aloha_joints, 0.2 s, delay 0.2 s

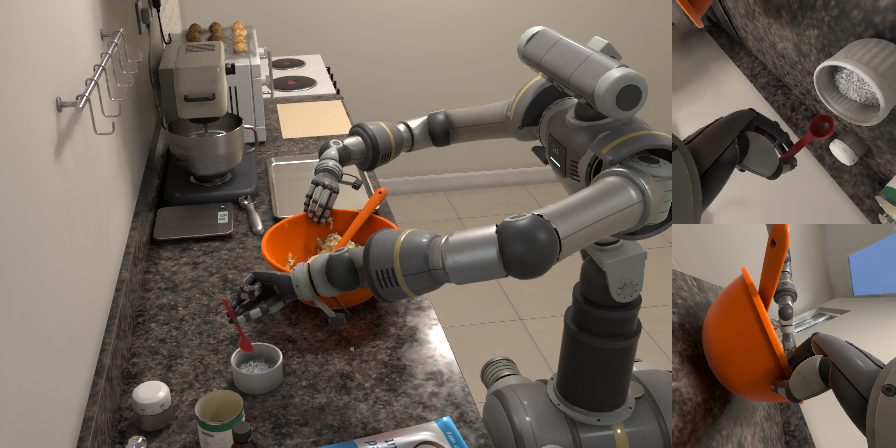R joints 65 55 -56 88 -39 48 79, 634 -161 1019, 44 56 -71, -11 81 57, 0, tips 13 30 104, 18 41 105, 3 43 106, -11 46 103, -23 40 92. L joints 109 39 -117 82 7 -31 12, 817 230 1049, 83 50 -23, -47 86 19, 8, tips 13 -30 104, 20 -50 105, 6 -50 104, -9 -36 47, -18 -35 43. Torso joints 236. Camera 766 1288 1769, -10 -88 -46, -99 13 -3
[1.904, 0.683, -2.045, 1.423, 0.123, -0.537, 0.214, 0.10, 0.013, -0.030, 0.104, 0.020, -0.050, 0.105, 0.006, -0.050, 0.104, -0.009, -0.036, 0.047, -0.018, -0.035, 0.043, 1.134, 0.959, -0.976, 1.541, -0.681, 0.837, 1.372, 0.00, 0.013, 0.030, 0.104, 0.018, 0.041, 0.105, 0.003, 0.043, 0.106, -0.011, 0.046, 0.103, -0.023, 0.040, 0.092, 0.236]

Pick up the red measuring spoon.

[1.904, 0.682, -2.045, 1.423, 0.124, -0.537, 0.213, 0.00, 0.014, -0.040, 0.101, 0.019, -0.045, 0.103, 0.005, -0.044, 0.102, -0.009, -0.035, 0.047, -0.018, -0.034, 0.044, 1.133, 0.959, -0.976, 1.540, -0.680, 0.836, 1.373, 0.00, 0.015, 0.041, 0.100, 0.018, 0.037, 0.103, 0.004, 0.040, 0.104, -0.010, 0.043, 0.101, -0.023, 0.040, 0.091, 0.236]
